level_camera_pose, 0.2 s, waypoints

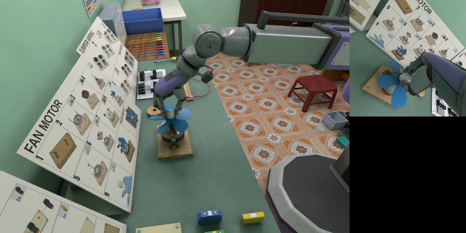R -43 406 497, 0 100 0, -99 0 -10, 18, tips 15 30 122, 23 63 123, 7 62 123, -8 29 64, -17 31 56. Base. Camera 538, -4 65 76, 100 7 0
R489601374500600500401500490018t500500500i500500500m500500500r500500500l500500500 B500500500

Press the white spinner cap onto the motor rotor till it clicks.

R490601374500600500400500490003t501507497i499496499m500496499l501500501
